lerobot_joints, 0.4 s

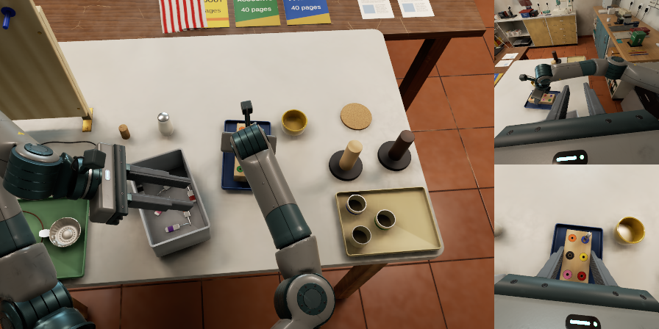R joints 92 -17 -78 56 -108 73 28, 687 322 25, 33 37 -87, 71 -70 -3, 60. L joints -31 113 94 139 109 -69 -126, 407 194 327, 69 -46 -55, -53 -85 5, 36. Torso joints 461. Camera 251 -117 1108, 32 32 -89, 75 -66 4
{"right_j1.pos": 91.5, "right_j2.pos": -17.0, "right_j3.pos": -77.9, "right_j4.pos": 56.3, "right_j5.pos": -108.0, "right_j6.pos": 73.3, "right_j7.pos": 28.5, "right_grip.pos": 47, "left_j1.pos": -30.8, "left_j2.pos": 113.3, "left_j3.pos": 94.1, "left_j4.pos": 138.8, "left_j5.pos": 108.9, "left_j6.pos": -69.0, "left_j7.pos": -125.6, "left_grip.pos": 28, "t1.pos": 460.8}

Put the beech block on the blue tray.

{"right_j1.pos": 91.7, "right_j2.pos": -17.1, "right_j3.pos": -77.7, "right_j4.pos": 56.0, "right_j5.pos": -107.5, "right_j6.pos": 73.8, "right_j7.pos": 28.2, "right_grip.pos": 61, "left_j1.pos": -30.8, "left_j2.pos": 113.3, "left_j3.pos": 94.1, "left_j4.pos": 138.8, "left_j5.pos": 108.9, "left_j6.pos": -69.0, "left_j7.pos": -125.6, "left_grip.pos": 28, "t1.pos": 460.8}
